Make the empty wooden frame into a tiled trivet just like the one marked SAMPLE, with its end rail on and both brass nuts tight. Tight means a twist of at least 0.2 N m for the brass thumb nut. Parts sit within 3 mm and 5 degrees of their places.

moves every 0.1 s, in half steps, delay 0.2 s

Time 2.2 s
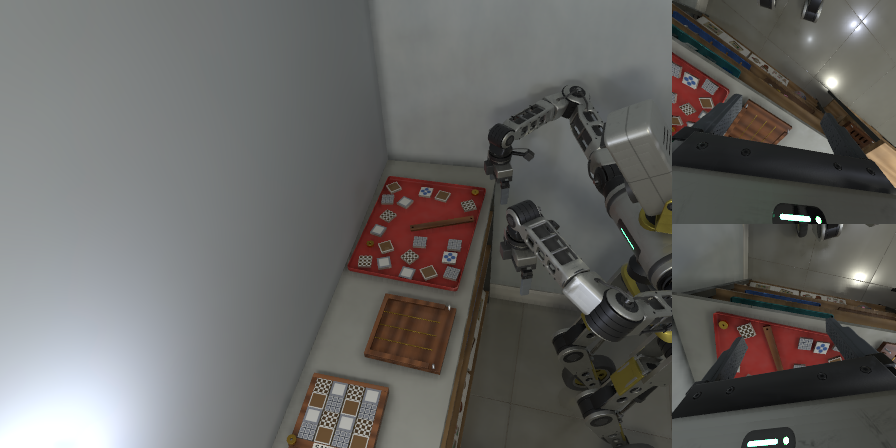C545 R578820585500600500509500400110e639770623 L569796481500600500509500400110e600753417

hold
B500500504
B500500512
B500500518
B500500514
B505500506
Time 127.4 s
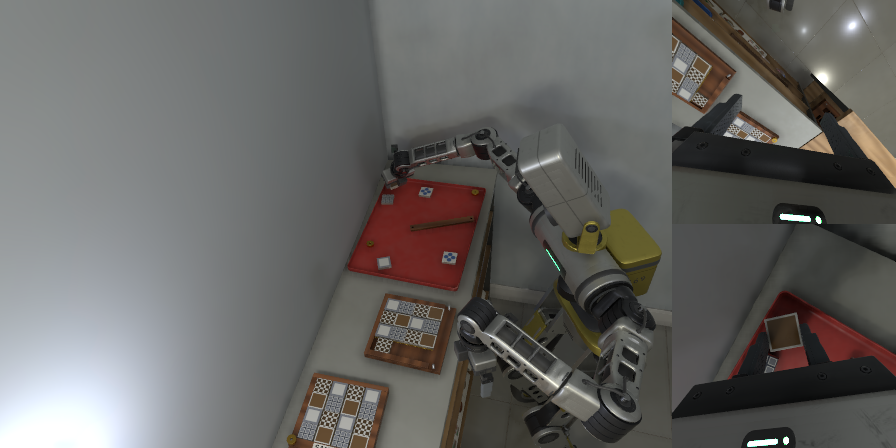C545 R494858653480587546592500540044e573792612 L532796415500600500520500402110e585762371

R491484404500464500500
R491496391500458500500
R492500387500456500500
R494500387500456500500
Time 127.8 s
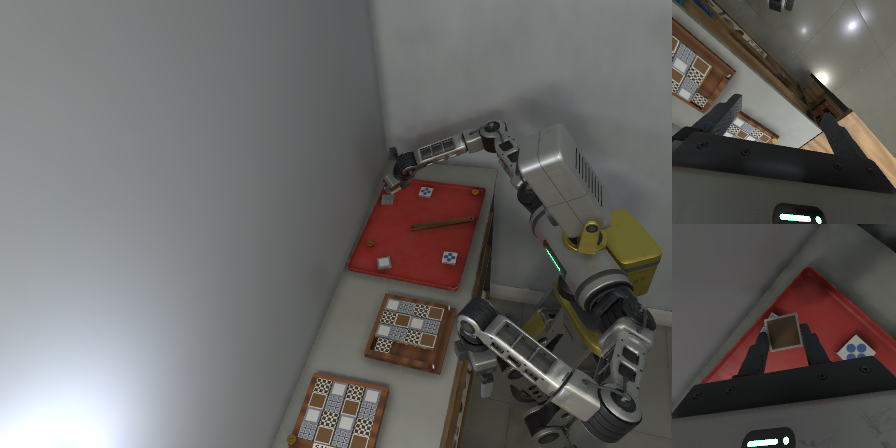C545 R493851635470586541580500559044e579787614 L532796415500600500520500402110e585762371

R494498387498456498500
R493496385498456498500
R493498385500456500500
R493498385500456500500
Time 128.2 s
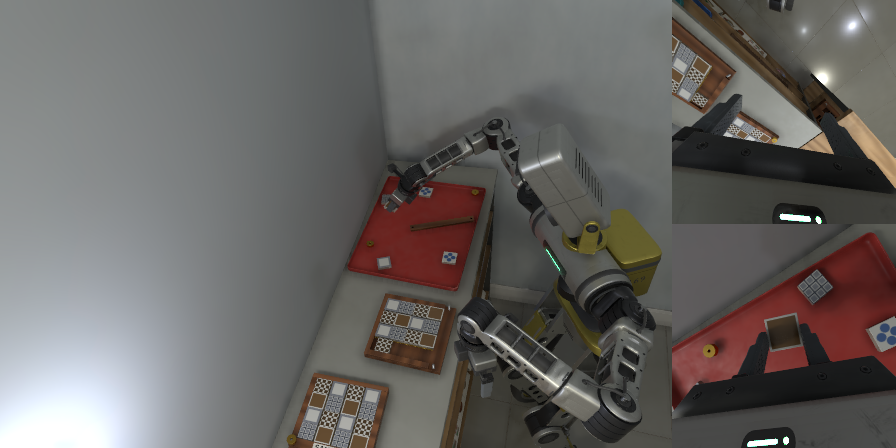C545 R492851611459587529557500582044e582785615 L532796415500600500520500402110e585762371

R493500385498456500500
R493500385498456500500
R495500384500456500500
R495500384500456500500
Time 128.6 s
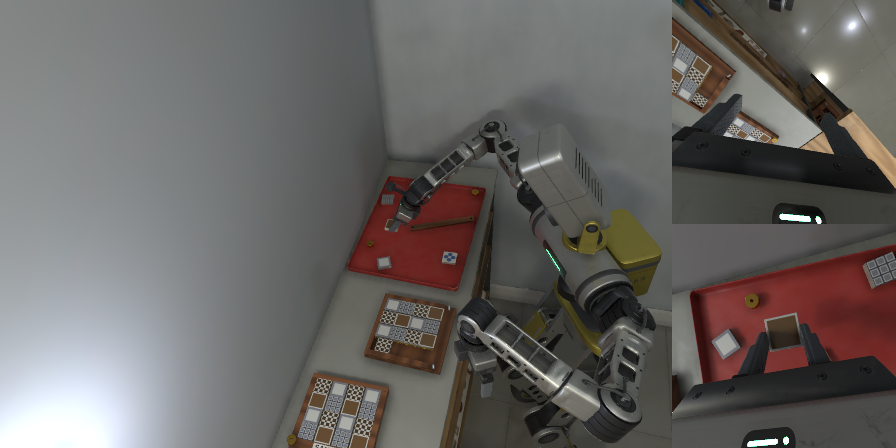C545 R491850586452587514528500596044e579787614 L532796415500600500520500402110e585762371

R495500384500458500500
R495500384500458500500e451526482
R498502386500456500500
R498502386498456500500
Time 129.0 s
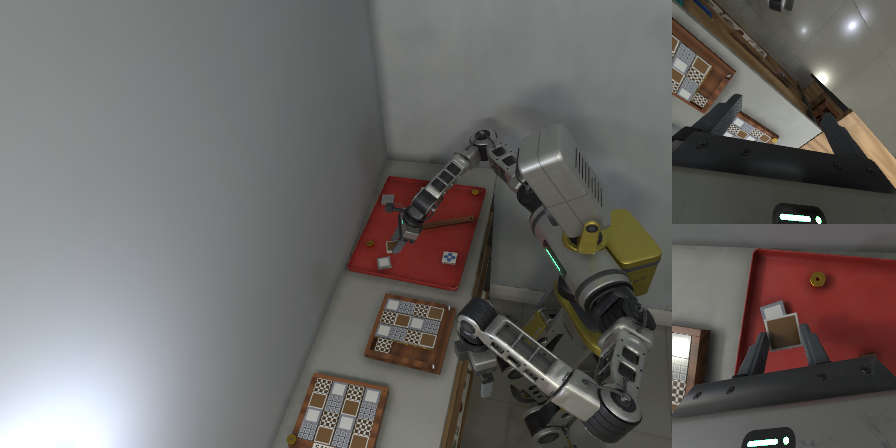C545 R490850562450587498496500600044e571792612 L532796415500600500520500402110e585762371

R500504385498456498500
R498502386500456500500
R498502386500456500500
R500504385500456500500e438524448
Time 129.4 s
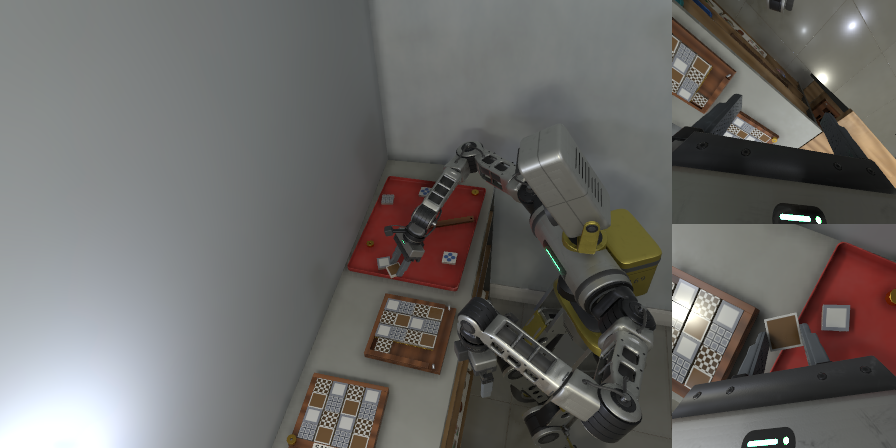C545 R489851537454587482464500593044e560798606 L532796415500600500520500402110e585762371

R500506385500456500500
R500506385498456500500
R500506387498458500500
R502506387500458500500
